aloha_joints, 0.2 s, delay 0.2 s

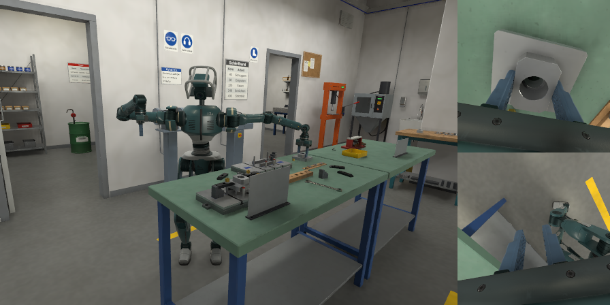R joints 121 84 -94 122 -72 110 118, 317 -362 223, 0 0 -100, -97 -24 0, 26. L joints 84 121 -102 57 -78 78 69, 18 779 36, 0 -1 -100, 72 70 0, 52. Torso joints 399. Base. Camera 1966 80 502, -97 6 -23, 6 100 3
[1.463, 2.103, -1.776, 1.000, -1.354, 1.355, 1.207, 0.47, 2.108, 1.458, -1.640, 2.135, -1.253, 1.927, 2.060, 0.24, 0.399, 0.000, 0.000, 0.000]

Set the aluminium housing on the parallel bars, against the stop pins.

[1.443, 2.125, -1.691, 1.026, -1.388, 1.412, 1.221, 0.38, 2.107, 1.463, -1.640, 2.133, -1.256, 1.927, 2.053, 0.24, 0.399, 0.000, 0.000, 0.000]
